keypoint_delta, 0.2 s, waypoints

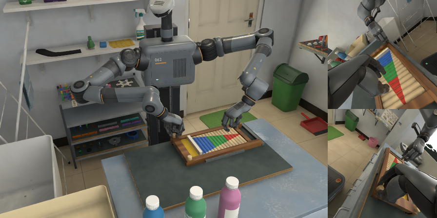R 30 798 1089, 1 100 -1, 97 -1 23, 10, tips 17 33 123, 25 61 124, 6 59 124, -14 42 56. L 300 762 1089, -1 100 -1, 94 1 35, 29, tips 17 -24 123, 26 -70 125, 6 -69 125, -13 -40 67. Base. Camera 1748, -1 52 86, 100 2 0

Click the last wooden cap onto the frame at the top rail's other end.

R501495499508500504488500499t503522492i499490497m500491496r500499500 L500501498496499499504499503t500498500i501499500m500499500r500500500 B500500500
